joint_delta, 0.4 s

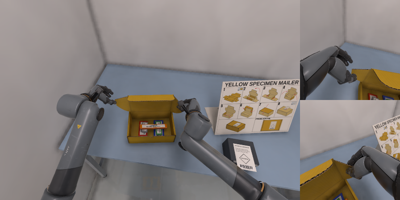R joints 1 35 -40 114 -22 -60 125, 558 -148 964, 54 46 -70, 65 -76 0, 0, tips 17 39 123, 24 52 125, 6 54 123, -13 56 120. L joints -3 12 -12 122 7 -64 60, 563 180 1015, 31 -55 -78, -88 -48 0, 39, tips 17 -19 124, 26 -74 125, 6 -74 124, -15 -75 121. Torso joints 769. Base. Head 0 50. Camera 127 -1 1519, 64 0 -77, 0 -100 0

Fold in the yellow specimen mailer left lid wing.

R500500500500499502501501t502520492i499485494m500496499r500498499 L504505502486516507489501t500500500i500500500r500501500 B500500500
